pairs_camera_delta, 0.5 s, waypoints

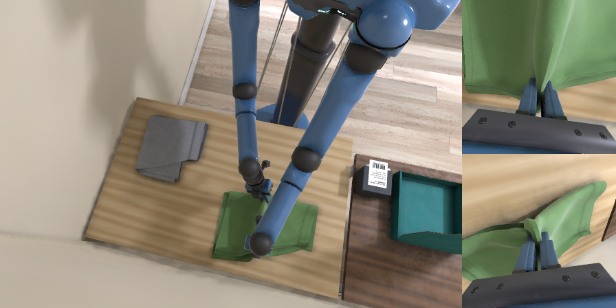R 141 183 1197, 34 60 72, 88 6 -46, 12. L 100 363 1149, 2 33 94, 97 21 -9, 14. Base. Camera 1280, -2 -33 -94

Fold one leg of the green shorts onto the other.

R: position x=+0 y=-6 z=-18 rotation rx=-0.1 ry=+0.0 rz=+0.0 grip=-6 | L: position x=-1 y=-6 z=-19 rotation rx=-0.1 ry=+0.0 rz=+0.0 grip=-7 | base forward=+0 left=+0 turn_left=+0.0
